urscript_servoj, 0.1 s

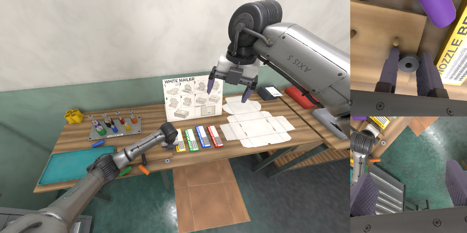R joints 110 5 -87 61 -75 103 -121, 582 19 491, 0 0 -100, 0 -100 0, 94. L joints 36 26 -42 83 41 -96 -112, 546 214 23, 0 0 -100, 57 -82 0, 27. Torso joints 395. Camera 230 33 741, 59 27 -76, 42 -91 0
servoj([1.9124, 0.0852, -1.5134, 1.0719, -1.3068, 1.8042, -2.1139]) # right
rq_move(0) # right
servoj([0.6279, 0.4456, -0.7397, 1.4410, 0.7175, -1.6745, -1.9502]) # left
rq_move(182) # left
set_torso([0.395])

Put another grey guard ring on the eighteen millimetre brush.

rq_move(211) # left
